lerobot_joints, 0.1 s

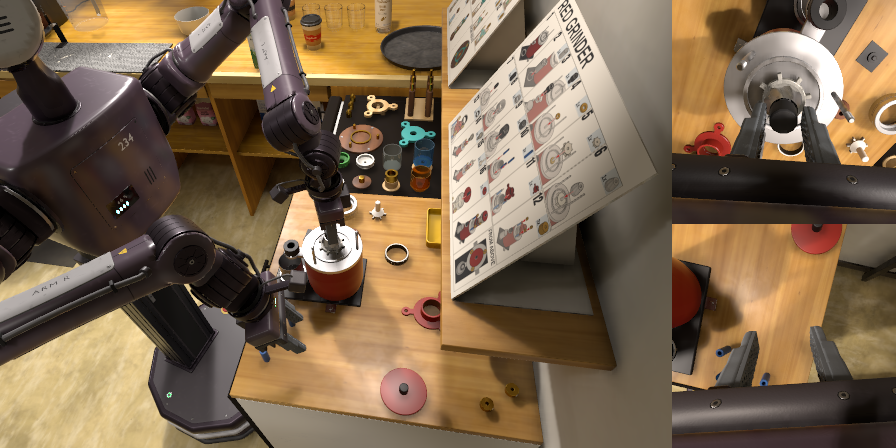R joints 115 40 -107 107 -66 5 -54, 538 -105 196, 32 20 -93, 53 -85 0, 47. L joints 132 23 -131 101 -61 33 -161, 495 128 187, 0 0 -100, -59 81 0, 32. Torso joints 773. Base. Camera 777 -353 856, -32 57 -76, 91 41 -7
{"right_j1.pos": 114.8, "right_j2.pos": 40.1, "right_j3.pos": -106.5, "right_j4.pos": 107.1, "right_j5.pos": -66.0, "right_j6.pos": 4.8, "right_j7.pos": -53.5, "right_grip.pos": 42, "left_j1.pos": 131.9, "left_j2.pos": 22.9, "left_j3.pos": -130.6, "left_j4.pos": 101.0, "left_j5.pos": -61.5, "left_j6.pos": 33.2, "left_j7.pos": -161.0, "left_grip.pos": 29, "t1.pos": 773.4, "forward.pos": 0.0, "left.pos": 0.0, "turn_left.pos": 0.0}

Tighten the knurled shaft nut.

{"right_j1.pos": 114.7, "right_j2.pos": 40.1, "right_j3.pos": -106.5, "right_j4.pos": 107.0, "right_j5.pos": -66.0, "right_j6.pos": 4.8, "right_j7.pos": -53.5, "right_grip.pos": 42, "left_j1.pos": 130.0, "left_j2.pos": 24.0, "left_j3.pos": -127.8, "left_j4.pos": 100.3, "left_j5.pos": -64.5, "left_j6.pos": 31.9, "left_j7.pos": -145.1, "left_grip.pos": 29, "t1.pos": 773.4, "forward.pos": -0.1, "left.pos": -0.2, "turn_left.pos": 0.0}
